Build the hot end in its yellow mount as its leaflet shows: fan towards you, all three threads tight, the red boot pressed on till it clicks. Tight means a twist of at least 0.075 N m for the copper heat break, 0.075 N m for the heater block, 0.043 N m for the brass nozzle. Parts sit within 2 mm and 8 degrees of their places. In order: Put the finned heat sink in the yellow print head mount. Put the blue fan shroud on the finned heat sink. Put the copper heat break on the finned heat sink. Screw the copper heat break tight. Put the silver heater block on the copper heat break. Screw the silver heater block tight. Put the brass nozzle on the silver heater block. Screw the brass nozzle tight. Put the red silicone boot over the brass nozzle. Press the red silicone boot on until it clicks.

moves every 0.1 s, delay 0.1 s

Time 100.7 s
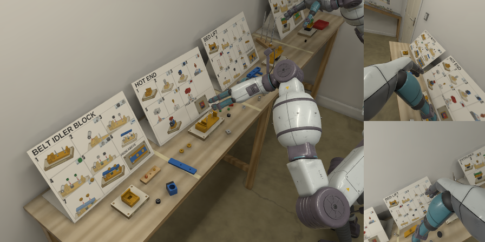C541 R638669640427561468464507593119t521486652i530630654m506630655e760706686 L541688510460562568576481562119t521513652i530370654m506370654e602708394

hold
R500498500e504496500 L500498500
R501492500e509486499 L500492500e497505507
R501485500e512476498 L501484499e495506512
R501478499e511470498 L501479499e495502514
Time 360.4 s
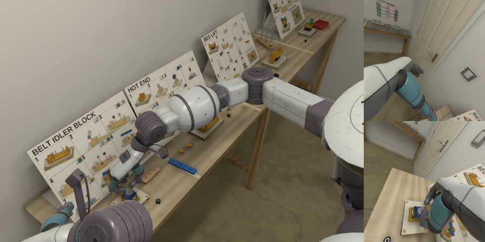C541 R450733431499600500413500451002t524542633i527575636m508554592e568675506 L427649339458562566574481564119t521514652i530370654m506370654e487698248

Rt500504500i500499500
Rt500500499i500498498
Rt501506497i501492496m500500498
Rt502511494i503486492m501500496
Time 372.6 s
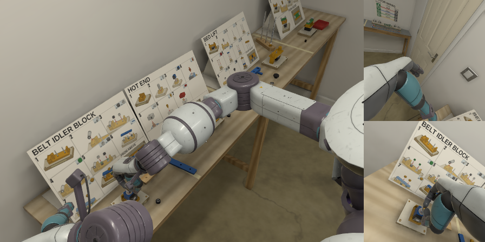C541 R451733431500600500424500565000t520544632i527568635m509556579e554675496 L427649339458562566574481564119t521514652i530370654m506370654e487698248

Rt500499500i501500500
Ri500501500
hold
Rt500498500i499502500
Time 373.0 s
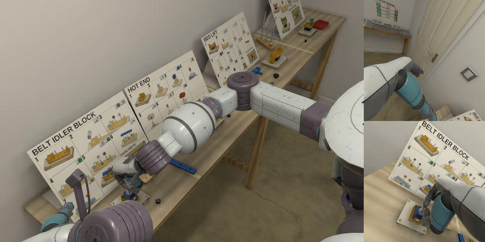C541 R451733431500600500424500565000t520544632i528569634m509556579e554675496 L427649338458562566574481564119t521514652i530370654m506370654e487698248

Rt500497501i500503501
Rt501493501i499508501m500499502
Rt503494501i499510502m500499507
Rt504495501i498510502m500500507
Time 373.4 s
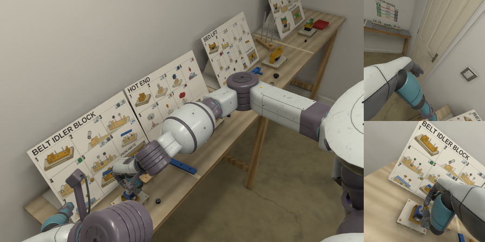C541 R451733431500600500424500565006t521538633i527574633m509555582e553675496 L427649338458562566574481564119t521514652i530370654m506370654e487698248

Rt503500501i498508503m500500508
R500501501t501502500m500500507
R499499502500500500500t501501500i499506503m500500506
R499497502500484500500t501504500i500499502m500500503
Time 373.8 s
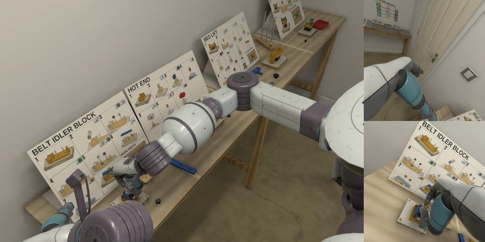C541 R451733431500600500424500565009t524538633i526581635m509555592e553675496 L427649338458562566574481564119t521514652i530370654m506370654e487698248

R498497501499463500500t500503499i500497499e527490521
R499496502499451500500t500507497i501492496m500500497
R500497501499450500500t500501500i500498500m499500500e530482522
R500499501499454501500t500499500i500499500e523482517
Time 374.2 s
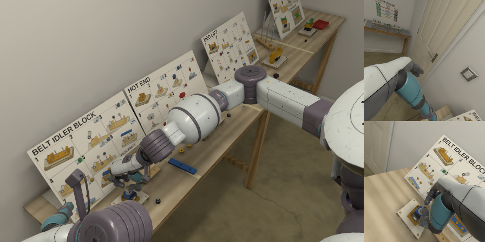C541 R451732431501600501401501513001t524543632i527575634m509555591e563670504 L427649339458562567574481564119t521514652i530370654m506370654e487698248

R499500500498459501500t501503499i501496499m500500498
R499501500498462500500t500498500i500500501m500500501
R498499500498465500500t500498501
R499501500498476500500m500500502
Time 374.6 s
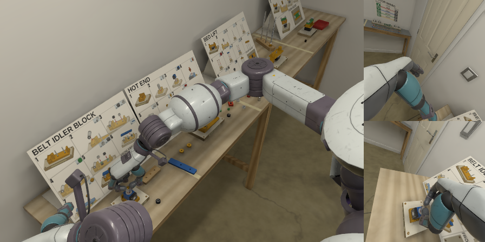C541 R451732431500600501409501460003t524542632i527575635m508554592e567666507 L427649339458562566574481564119t521514652i530370654m506370654e487698248

R499505500498489500500t500500501i500499500e500501500
R500506500499497500500t500504501i501495500
Rt500505501
Ri500500499
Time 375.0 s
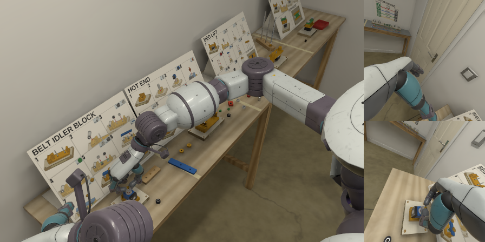C541 R451733431500600500413500450000t524543633i527573636m508554593e567666507 L427649338458562566574481564119t521514652i530370654m506370654e487698248

Rt500498500i500498499
Rt501502498i501493496m500500499
Rt502508496i502487494m500500496
Rt502515493i503484491
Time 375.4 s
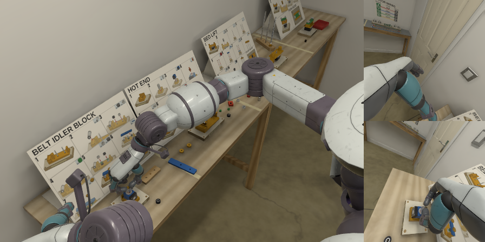C541 R450733431500600500413500451000t524543632i527572635m508554591e567667507 L427649339458562566574481564119t521514652i530370654m506370654e487698248

R500503500500501500500m500500496
R500503501500511500500t502515493m500500496
R501504501500524500500m500500496
R502504501501533500500m500500496
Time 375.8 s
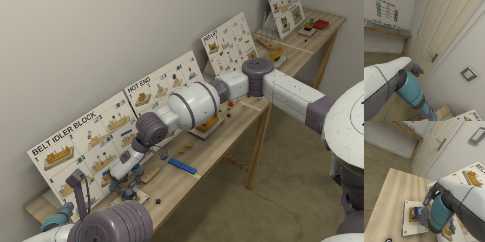C541 R450733431500600499407500464000t523544632i528572635m508555586e568667507 L427649339458562566574481564119t521514652i530370654m506370654e487698248

R501504500501536500500
R501504501501536500500m501500496e490507493
R501504501501536500500e485505490
R501504502501536500500t507515493m500500497e482506488
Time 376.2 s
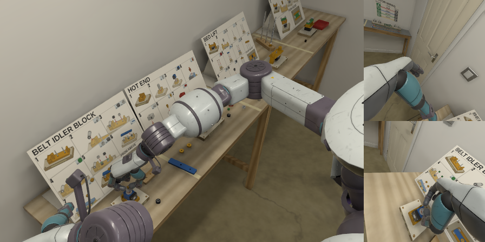C541 R451733431500600499401500511000t519544632i529572635m509555581e564669505 L427649338458562566574481564119t521514652i530370654m506370654e487698248

R501504501501536499500m500501498e478507485
R501504502501536499500t507514494m500501498e475507482
R501504502501535499500e473506480
R501504502502526500500t507515494i502485492
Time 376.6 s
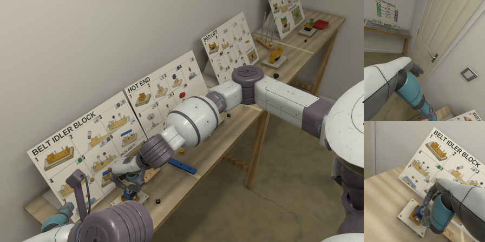C541 R451734431500600498417501556000t522549630i529564631m509556579e556671499 L427649338458562566574481564119t521514652i530370654m506370654e487698248

hold
Rt503511496i499492497
R500502502t501495503i494507505m500499507
Rt501496503i494506505m499499514
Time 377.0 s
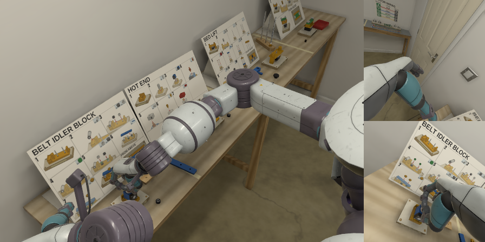C541 R451733431499600500424499565000t523550631i533563632m509555580e553672497 L427649338458562566574481564119t521514652i530370654m506370654e487698248

Rt501502500i495500501m499499511
Rt502510496i500491496m500500501
Rt503514494i502488493
Rm500500496
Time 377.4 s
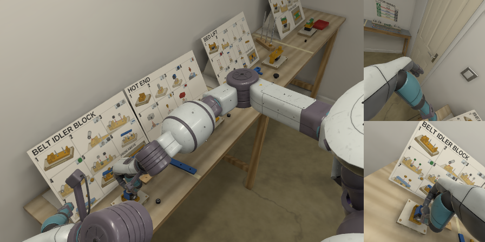C541 R451733431499600500424499565000t523549631i529563633m509554588e553672497 L427649338458562566574481564119t521514652i530370654m506370654e487698248

R499500501500500500500t503514493i502489493m500500496
Rm500500496
R500501501m500500496
Rm500500496
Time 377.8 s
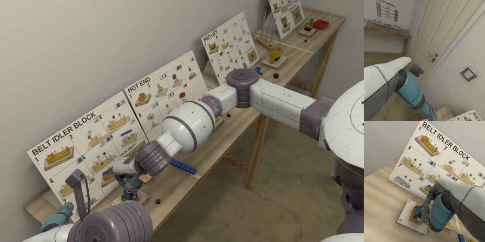C541 R451733431500600500423500564000t523549631i528563633m509554583e553672497 L427649338458562566574481564119t521514652i530370654m506370654e487698248

hold
R500501501t503512494i502491495m500500499
Rt502502498i500501499m500499503
Rt501491501i498512502m500500508
Rt501487502i498515502
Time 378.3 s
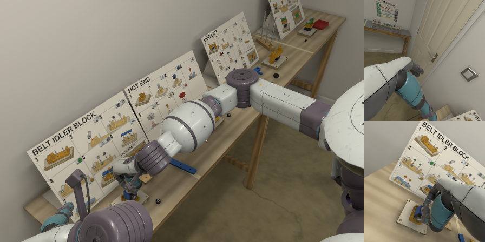C541 R451733431500600500424499565000t523549631i528565633m509554583e553672497 L427649338458562566574481564119t521514652i530370654m506370654e487698248

Ri498513502m500500504
Rt500492502i498509502m500500503
Rt500498501i499507502m500500505
Ri499503501
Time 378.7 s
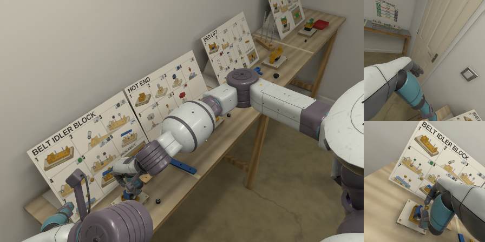C541 R451733431499600500424499565011t524536634i526580636m509554590e553672497 L427649339458562566574481564119t521514652i530370654m506370654e487698248

R500498500t500501500i500499500
R500494500
R500493501i500498499
hold
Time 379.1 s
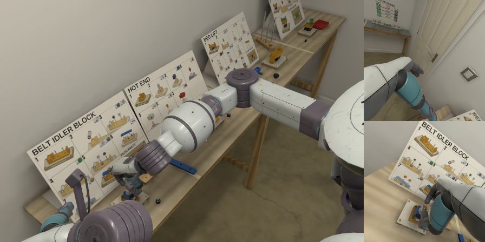C541 R451732431499600500424499565010t524537634i526581636m509554593e553671497 L427649339458562566574481564119t521514652i530370654m506370654e487698248

hold
R500499500
hold
hold
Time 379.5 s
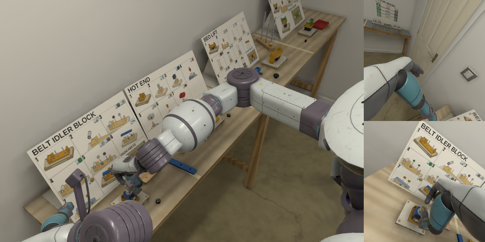C541 R451731431499600500424499565010t524537634i526580635m509554593e553671497 L427649339458562566574481564119t521514652i530370654m506370654e487698248

hold
R499502500499478499500i500499500
R499503499499456499500t500503499i500495500e531492523
R500502502499448500500
R500500501499451501500t500500499i500499500e528483520
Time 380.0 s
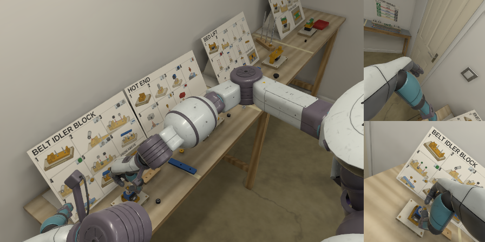C541 R451732431501600500409501541008t524538633i526579635m509554593e558670501 L427649338458562567574481564119t521514652i530370654m506370654e487698248

R499501500498456500500t500499500i500499500
R498500499498460500500t500502500e513487509
R499501499498464500500t501503499i501496498m500500499
R499500501498468501500t500501500i500499500m500501500
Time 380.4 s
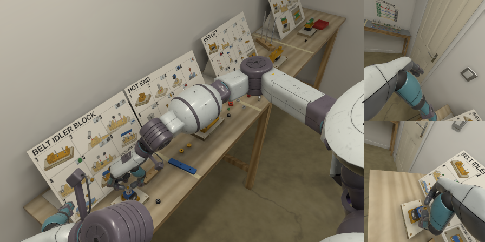C541 R451732431501600501404501473005t524539633i526576635m509554593e566664507 L427649338458562566574481564119t521514652i530370654m506370654e487698248

R499503501498479500500t500501500i500499500
R499505500498491500500t500503499i500497499m500500498
R500505499t500502501i500498501m500500501
Rt500504501i500496501m500500501
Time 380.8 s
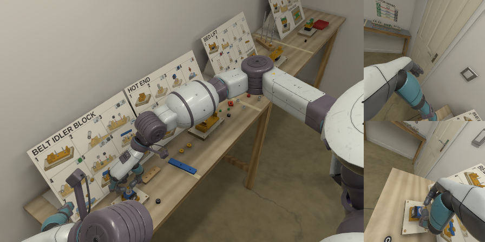C541 R450733431500600500413500451001t524542632i527573634m509554592e567665507 L427649339458562566574481564119t521514652i530370654m506370654e487698248

hold
Rt500499500i500496500
Rt500502499i500498499
Rt501509496i501492496m500500497
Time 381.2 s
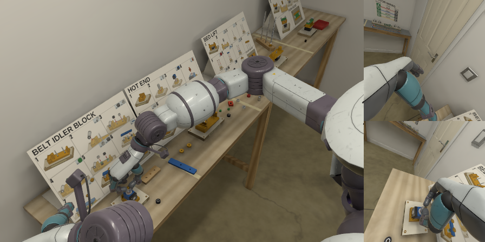C541 R450733431500600500413500451000t524542633i527570635m509554593e567665507 L427649338458562566574481564119t521514652i530370654m506370654e487698248

Rt502515493i503488493m500499496
R501503500500502500500t502515493i503487493m500499496
R501503501500513500500t502515493i502487493m500500496
R501504500500525500500i501486493m500500496e501497501
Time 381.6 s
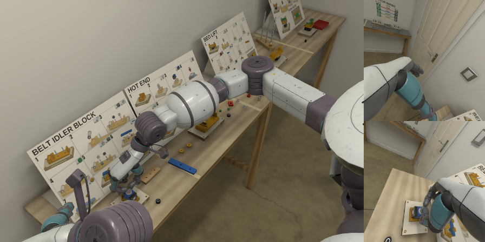C541 R450733431500600499412500453000t525545632i530569634m509554589e567665507 L427649339458562566574481564119t521514652i530370654m506370654e487698248

R501503500501532500500m500500496
R501504500501535499500t503515492i503486492m500500496
R500504501501536500500
R501504501501536500500t505515492m500500496e485507490
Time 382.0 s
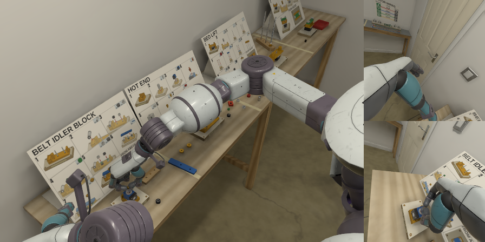C541 R451733431501600499400501495000t521545633i527569635m509554583e565666506 L427649338458562566574481564119t521514652i530370654m506370654e487698248

R501504501501536500500e481505488
R501504500501536499500e476505484
R502504500502536499500m500501498e474506482
R501504500502534499500e474505481
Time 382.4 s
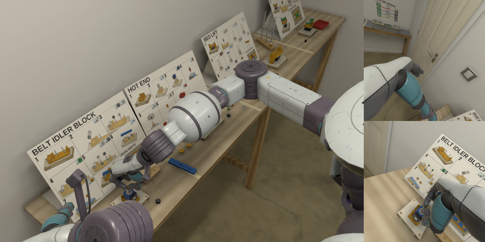C541 R451733431500600498409501542000t519545632i528569635m509554580e557668500 L427649338458562566574481564119t521514652i530370654m506370654e487698248

R501504500502524500500
hold
Rt505513494i502489494m500501500
hold
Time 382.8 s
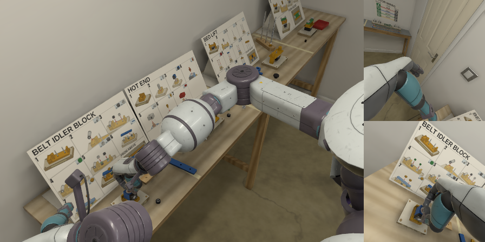C541 R451733431500600499424500565000t522550630i529564632m509555579e552669497 L427649338458562566574481564119t521514652i530370654m506370654e487698248

Ri502490495
Rt505513495
Ri502489495
Rt505511495i502491495m500500501
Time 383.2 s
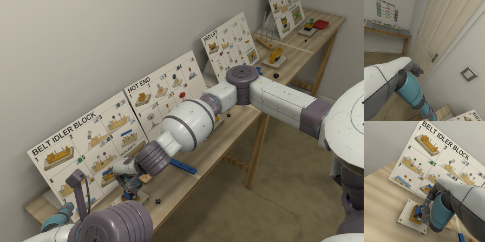C541 R451733431500600500424500565000t522550631i528563633m509556579e552669497 L427649338458562566574481564119t521514652i530370654m506370654e487698248

Rt503503498i500499498m500499505
Rt503494501i499510501m500501508
Rt502489503i498514503m500499507
Rt502490503m500500504
Rt500491503i498509503m500499506
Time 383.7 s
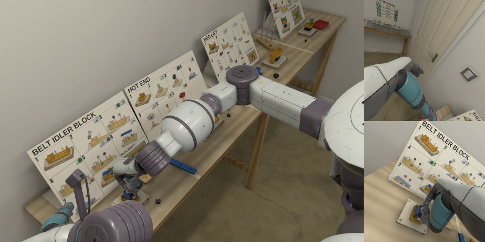C541 R451733431500600500424500565000t524544632i527573634m509555587e552668497 L427649339458562566574481564119t521514652i530370654m506370654e487698248

Rt500493502i498507502m500499506
Rt500498500i499506502
R500502501t500501500
R500500502i499504503
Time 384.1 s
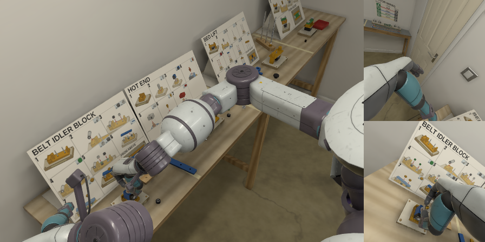C541 R451733431500600500424500565008t524537634i526577634m509554593e552669497 L427649338458562566574481564119t521514652i530370654m506370654e487698248

R500498502499490499500t500503500i499500502
R499497501499469499500t500503499i500499500m500500499e523493518
R499497501499453500500t501506498i501494497m500500497
R499497501499450501500t501500500i500498500m499500500e531485522
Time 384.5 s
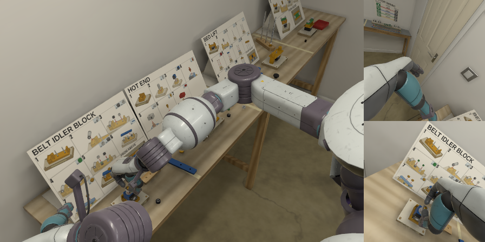C541 R451733431501600500410501543005t524541633i526577635m509554592e559666502 L427649338458562567574481564119t521514652i530370654m506370654e487698248

R500499501499453501500t500499500i500499500m500500501e525483517
R499499500498458501500i500501501
R499501500498463500500
R498500500498465500500e505495503
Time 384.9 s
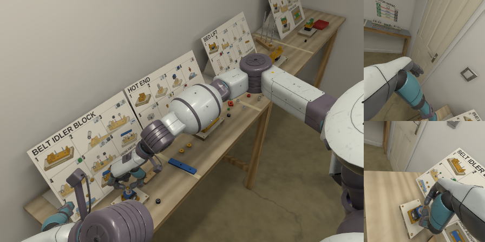C541 R451732431501600501402501481004t524541633i527576635m509554593e566662507 L427649338458562567574481564119t521514652i530370654m506370654e487698248

R498501500498471500500
R499504500498483500500
R500507500t500503500i500497500
Rt500505500i500495500
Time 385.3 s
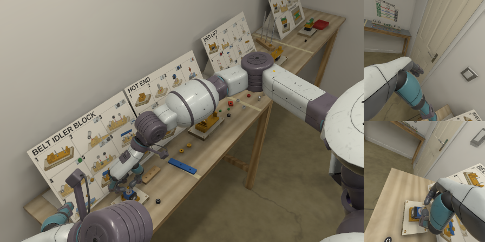C541 R451733431501600500413501451003t524541632i527576635m509554593e566661507 L427649339458562566574481564119t521514652i530370654m506370654e487698248

Rt500504501
Ri500501500
Rt501502499i501495497m500500499
Rt501507496i502489494m500500496
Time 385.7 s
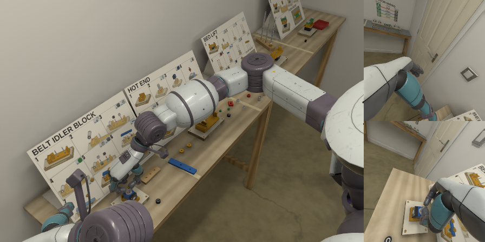C541 R450733431501600500413501450000t524545632i527574636m509554593e566662507 L427649338458562566574481564119t521514652i530370654m506370654e487698248

Rt502513494i503483491
R500503500t502514493m500500496
R500503500500505500500m500500496e502505501
R501504501500518500500t502515493m500500496e504514501
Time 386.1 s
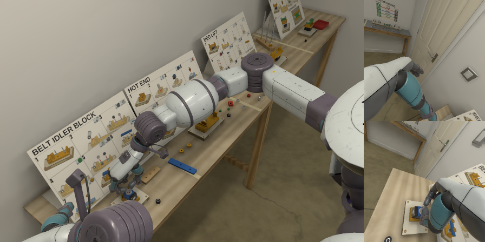C541 R450733431501600500413500451000t524544632i527573636m509554588e566662507 L427649338458562566574481564119t521514652i530370654m506370654e487698248

R501504501500529500500m500500496
R501504501501535500500
R501504501501536500500i503484491m500500496
R501504501501536500500
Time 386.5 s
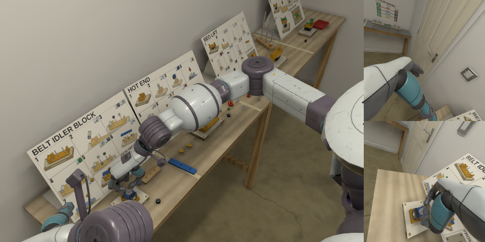C541 R451733431501600499401501487000t521544632i527573636m509554583e566667506 L427649338458562566574481564119t521514652i530370654m506370654e487698248

R501504502501536500500e483506489
R501504502502536500500t508515493m500501498
R501504502502537500500
R501504502501537499500t507515493e474508481
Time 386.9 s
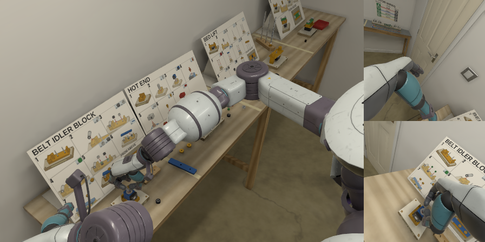C541 R451733431500600499406500535000t518544632i527572635m509555580e559669501 L427649338458562566574481564119t521514652i530370654m506370654e487698248

R501504502501531499500e476505482
R500502502502518500500t505511496i502491497m500501499
R500502501502507500500t504511496
Rt504511496i501491496
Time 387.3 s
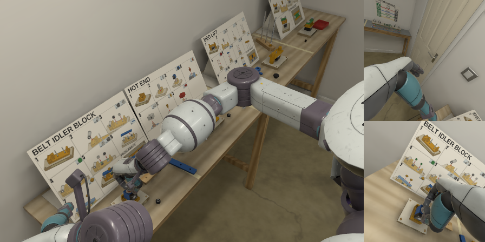C541 R451733431500600499423501564000t523550630i531563632m509556579e553671497 L427649338458562566574481564119t521514652i530370654m506370654e487698249

Rt503512495i499491496
Rt503512495
Ri499490495
Rt505513494i502489494
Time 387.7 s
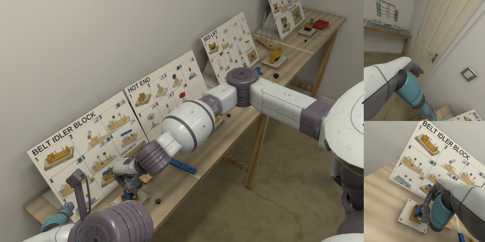C541 R451733431500600500424500565000t522550631i528563633m509556578e552671497 L427649338458562566574481564119t521514652i530370654m506370654e487698248

hold
R500501501
Rt504514493
R499501500i501488493
